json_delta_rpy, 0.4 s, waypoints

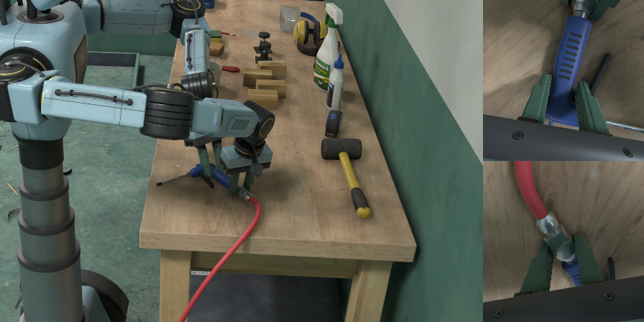R 489 -81 19, -9 18 -98, -91 -42 1, 27. L 425 -3 23, 25 -28 -93, -76 -65 -1, 30. Camera 419 -1552 930, 4 87 -49, 100 -1 7

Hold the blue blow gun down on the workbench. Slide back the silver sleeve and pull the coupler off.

{"right": {"position": {"x": 26.4, "y": -33.1, "z": 0.2}, "rotation": {"roll": -1.4, "pitch": -1.6, "yaw": -11.1}, "grip": 0.00}, "left": {"position": {"x": -9.2, "y": 7.1, "z": -3.3}, "rotation": {"roll": 1.2, "pitch": 1.4, "yaw": 0.2}, "grip": 0.00}}
